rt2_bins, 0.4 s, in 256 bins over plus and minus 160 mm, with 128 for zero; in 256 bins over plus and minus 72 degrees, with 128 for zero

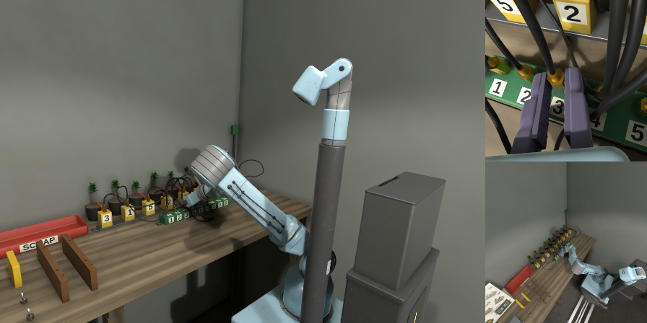R 611 89 64, 78 37 -51, 43 -90 -1, 13. Base. Camera -342 725 510, 68 -69 -23, -70 -71 5

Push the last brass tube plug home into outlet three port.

0 128 128 114 128 129 128 254 128 128 128
